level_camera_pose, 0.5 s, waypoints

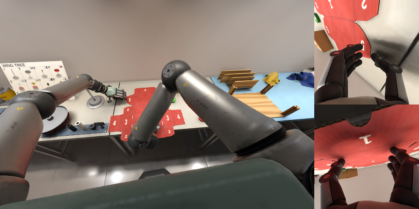R -52 637 332, -8 70 71, -99 -11 0, 110, tips 0 -65 145, 23 63 147, 0 63 147, -23 63 147. L -272 625 566, 59 77 23, -79 61 -3, 20, tips 0 20 145, 23 -18 147, 0 -18 147, -23 -18 147. Base. Head -9 52. Camera 663, 0 78 62, 100 0 0
R487659333492570571401489500110t500500500i500500500m500500500r500500500 L432656392559577523421561497020t500500500i500500500m500500500r500500500 B500500500 E500500

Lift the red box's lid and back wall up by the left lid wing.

R487663333491571570401488500111i500498501 L432660392549585519414551494001t500491500i500511500m500511500r500511500 E501500
